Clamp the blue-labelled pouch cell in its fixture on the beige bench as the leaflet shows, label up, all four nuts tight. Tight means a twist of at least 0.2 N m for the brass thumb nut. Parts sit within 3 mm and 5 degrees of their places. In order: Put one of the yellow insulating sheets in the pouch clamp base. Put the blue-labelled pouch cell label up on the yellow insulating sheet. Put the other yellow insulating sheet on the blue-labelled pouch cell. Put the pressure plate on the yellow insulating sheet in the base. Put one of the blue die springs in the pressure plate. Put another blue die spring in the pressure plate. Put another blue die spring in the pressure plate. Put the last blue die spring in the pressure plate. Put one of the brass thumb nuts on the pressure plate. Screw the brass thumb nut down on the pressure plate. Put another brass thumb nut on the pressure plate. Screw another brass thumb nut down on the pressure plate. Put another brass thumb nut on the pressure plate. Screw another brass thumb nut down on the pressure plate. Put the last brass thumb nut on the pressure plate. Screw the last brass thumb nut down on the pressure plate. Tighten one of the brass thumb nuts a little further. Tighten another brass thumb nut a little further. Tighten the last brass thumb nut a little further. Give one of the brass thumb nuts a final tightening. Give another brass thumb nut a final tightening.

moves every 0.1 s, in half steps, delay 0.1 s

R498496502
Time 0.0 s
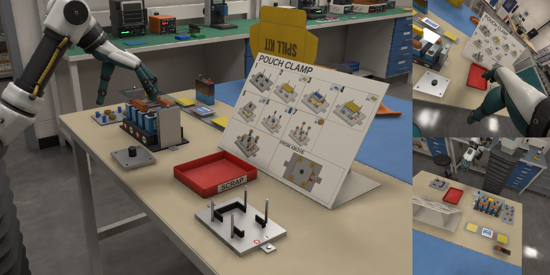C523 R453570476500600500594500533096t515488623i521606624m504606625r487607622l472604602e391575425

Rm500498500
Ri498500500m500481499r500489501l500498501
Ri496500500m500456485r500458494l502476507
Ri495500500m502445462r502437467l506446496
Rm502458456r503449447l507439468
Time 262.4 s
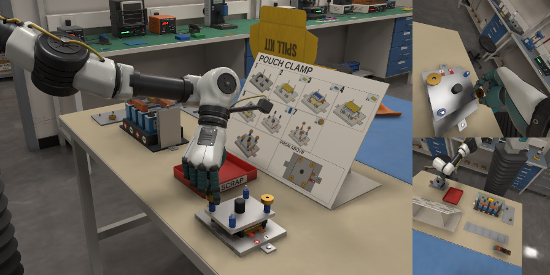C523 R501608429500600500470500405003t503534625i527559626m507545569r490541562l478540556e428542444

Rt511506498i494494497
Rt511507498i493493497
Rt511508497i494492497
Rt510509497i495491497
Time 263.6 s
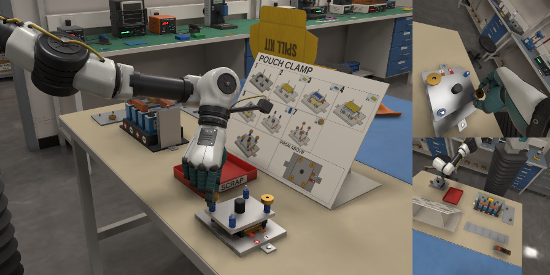C523 R501608429500600500470500405016t509525625i521567626m507545569r490541562l478540556e428542444

Rt493509500i507492500
Rt502510499i499491498
Rt508511499i495489497
Rt510507500i495492498
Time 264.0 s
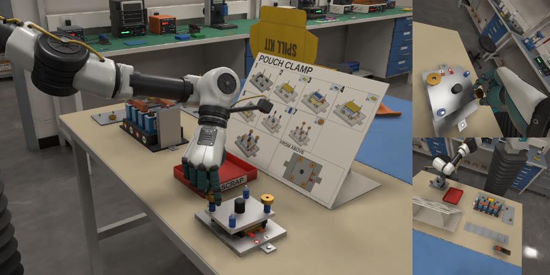C523 R501608429500600500470500405002t500535625i530558625m507545569r490541562l478540556e428542444

Rt509505500i495493498
Ri494494498
Rt509505498i494494497
Rt511506498i494494497
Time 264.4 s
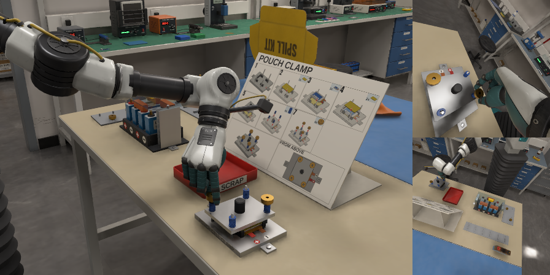C523 R501608429500600500470500405004t503533625i527560626m507545569r490541562l478540556e428542444

Rt511507498i494493497
Rt511508497i493493497
Rt511509497i494492497
hold
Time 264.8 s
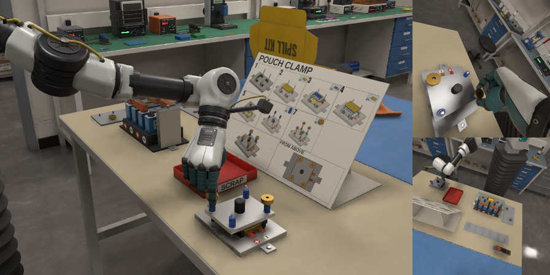C523 R501608429500600500470500405010t510529625i519563626m507545569r490541562l478540556e428542444

Rt505500500i498500500
Rt503498500i499503500
Rt503496500i499505500
Rt499497500i500504500
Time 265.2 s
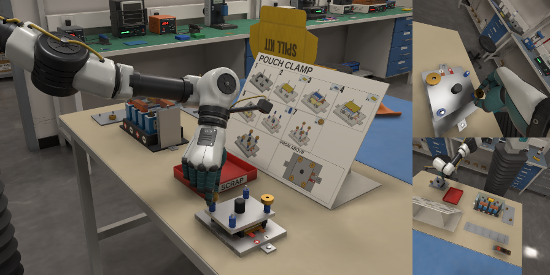C523 R501608429500600500470500405014t516527625i515566626m507545569r490541562l478540556e428542444

Rt492499500i506501500
Rt486503500i513497500
Rt484507500i515493500
Rt490508500i510492500
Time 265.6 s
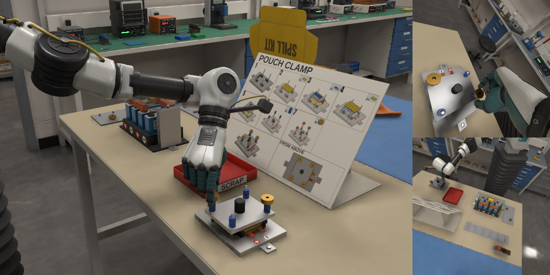C523 R501608429500600500470500405015t506526625i524567626m507545569r490541562l478540556e428542444

Rt498509499i502491499
Rt506511499i496490498
Rt509510499i494490497
Rt509506500i495493498
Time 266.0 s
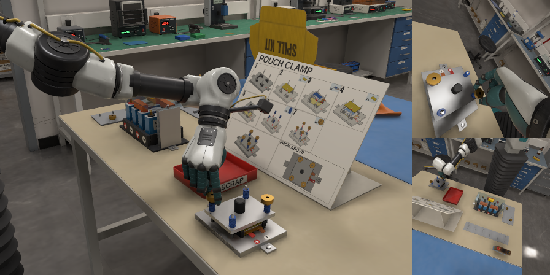C523 R501608429500600500470500405001t501535625i529558626m507545569r490541562l478540556e428542444

Rt509505500i495494498
Rt510505499i495494497
Rt510505498i494494497
Rt511506498i493494497
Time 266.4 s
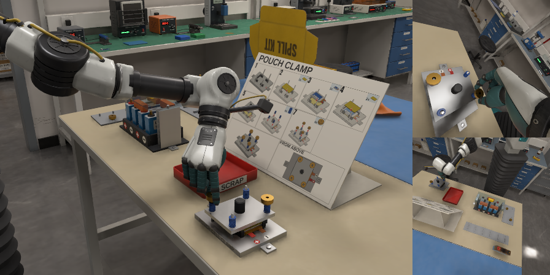C523 R501608429500600500470500405005t504533625i527560626m507545569r490541562l478540556e428542444

Rt511507498i493493498
Rt511508497i494492497
Rt510510497i495491497
Rt508510497
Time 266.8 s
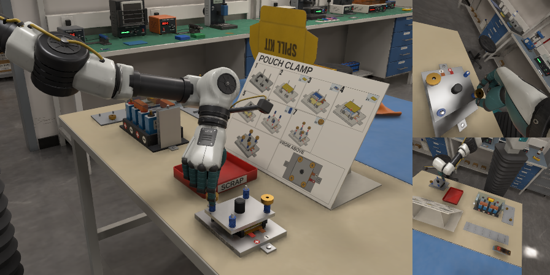C523 R501608429500600500470500405010t512529625i518563626m507545569r490541562l478540556e428542444

Rt504499500i498501500
R494494500t502496500i499505500
Rt501496500
Rt495497500i504503500
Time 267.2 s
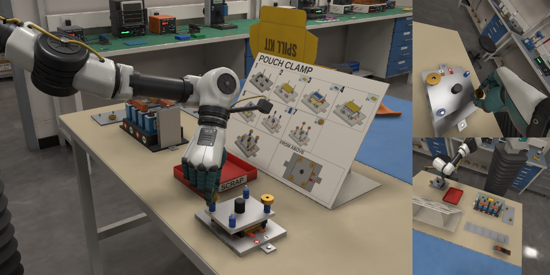C523 R501608429500600500470500405015t516526625i515566626m507545569r490541562l478540556e428542444

Rt488501500i511499500
Rt484506500i515495500
Rt487508500i513493500
Rt495509499i505492499
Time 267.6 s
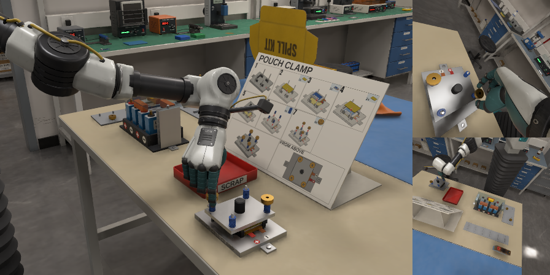C523 R501608429500600500470500405013t502527625i528565626m507545569r490541562l478540556e428542444

Rt504510499i498490498
Rt508511499i494489498
Rt509506500
Ri495494498
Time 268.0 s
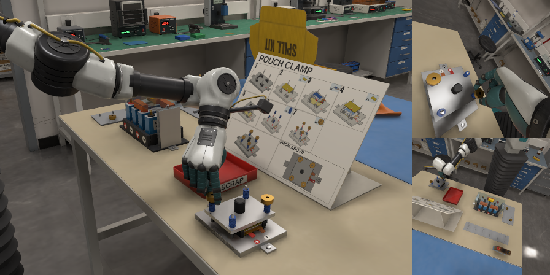C523 R501608429500600500470500405001t501535625i529558626m507545569r490541562l478540556e428542444

Rt509505499i495494497
Rt510505499i494494497
Rt511506498i494494497
Rt511507498i493494497
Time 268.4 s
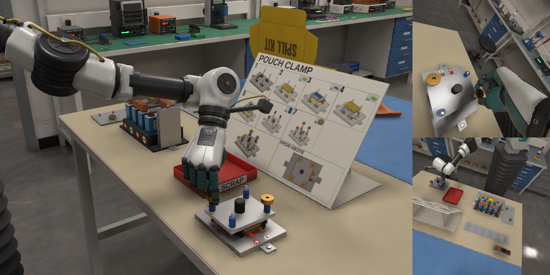C523 R501608429500600500470500405006t504532625i525560626m507545569r490541562l478540556e428542444

Rt511508497i493493497
Rt511509497i494492497
Ri497491498
Rt505500500i498501500
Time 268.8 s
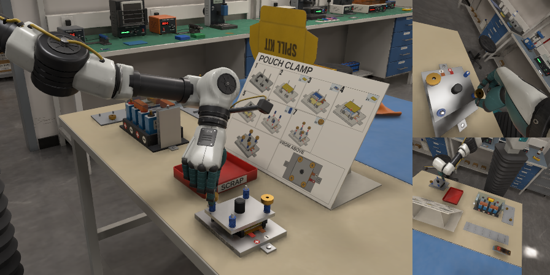C523 R501608429500600500470500405011t513528625i516563626m507545569r490541562l478540556e428542444

Rt503497500i499503500
Rt502496500i499505500
Rt498497500i502503500
Rt491499500i508501500
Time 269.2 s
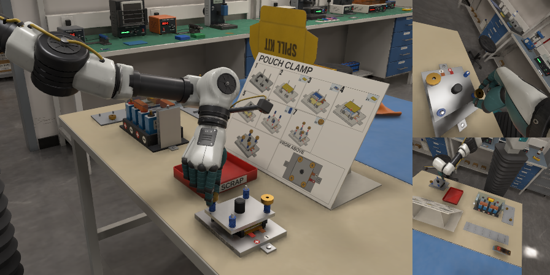C523 R501608429500600500470500405016t517525625i515567626m507545569r490541562l478540556e428542444

Rt485504500i514496500
Rt484508500i514493500
Rt491509500i508492500
Rt500510500i500491499
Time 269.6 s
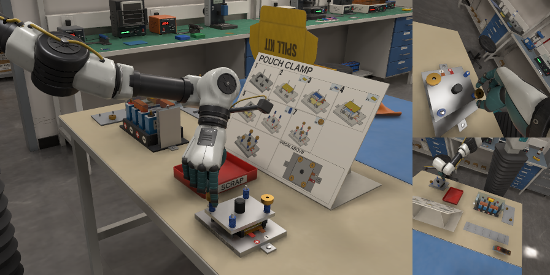C523 R501608429500600500470500405010t500529625i530563626m507545569r490541562l478540556e428542444

Rt507511499i495490498
Rt509510499i494490497
Rt509506500i495493498
Rt509505500i495494498
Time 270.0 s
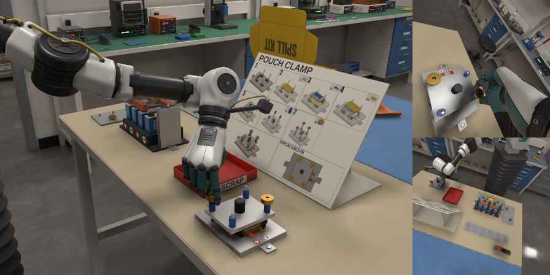C523 R501608429500600500470500405001t501535625i529558626m507545569r490541562l478540556e428542444

Rt510505499i494494497
Rt511505498i494494497
Rt511506498i493494497
Rt512507497i494493497
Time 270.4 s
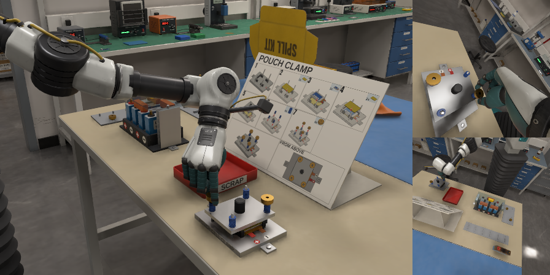C523 R501608429500600500470500405007t506531625i524561626m507545569r490541562l478540556e428542444

Rt511509497i494492497
Rt509510497
Rt507511497
Rt503499500i498502500
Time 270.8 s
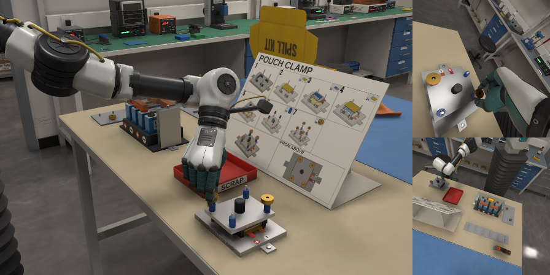C523 R501608429500600500470500405011t514528625i516563626m507545569r490541562l478540556e428542444

Rt503496500i499505500
R494494500t501496500
Rt494498500i505503500
Rt487502500i512498500
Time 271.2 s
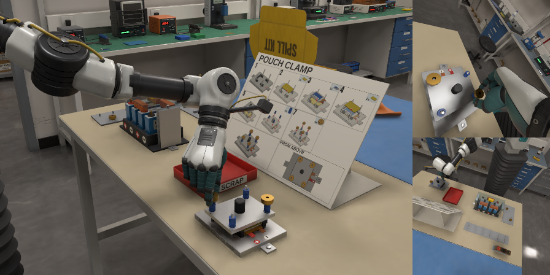C523 R501608429500600500470500405017t516525625i515568626m507545569r490541562l478540556e428542444

Rt484506500i515494500
Rt488508500i511492500
Rt496509499i503492499
Rt505511499i497490498
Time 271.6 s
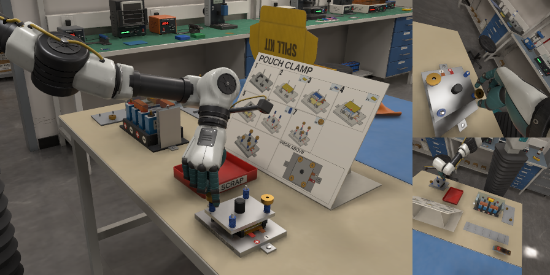C523 R501608429500600500470500405008t499530625i531562626m507545569r490541562l478540556e428542444

Rt508511499i494489498
Rt509506500i495493498
Rt509505500
Rt510505499i495494497
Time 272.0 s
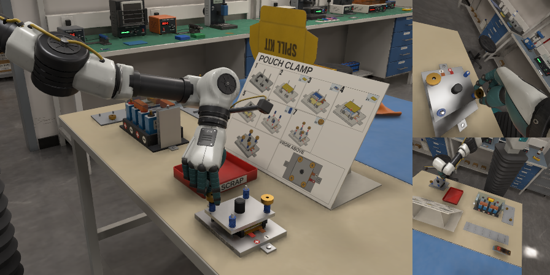C523 R501608429500600500470500405002t501535625i528558626m507545569r490541562l478540556e428542444

Rt510505498i494494497
Rt511506498i493494497
Rt511507498i493493497
Rt511508498i494492498
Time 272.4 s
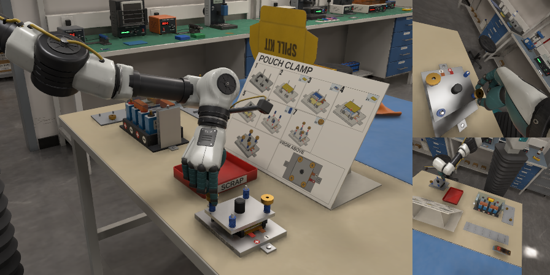C523 R501608429500600500470500405008t507530625i522562626m507545569r490541562l478540556e428542444

Rt510510497i495491497
Rt509510497
Rt504500500i498501500
Rt503497500i500504500
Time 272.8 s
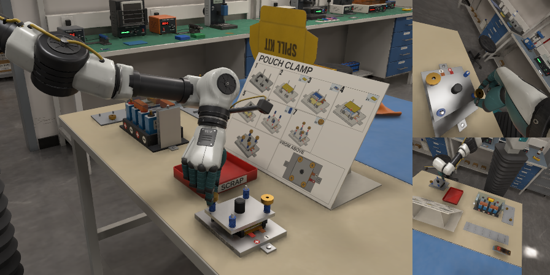C523 R501608429500600500470500405011t515528625i515563626m507545569r490541562l478540556e428542444

Rt502496500i500505500
Rt497497500i503503500
Rt489500500i509500500
Rt484505500i514495500
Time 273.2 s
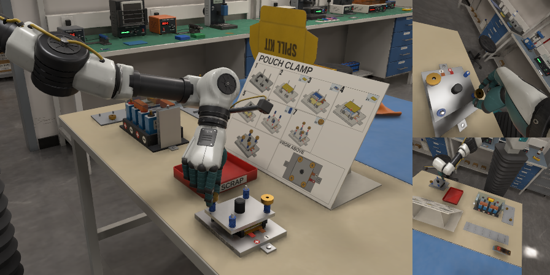C523 R501608429500600500470500405017t515524625i517568626m507545569r490541562l478540556e428542444

Rt485508500i513493500
Rt493509499i507492499
Rt502510499i499491498
Rt508511499i495490498
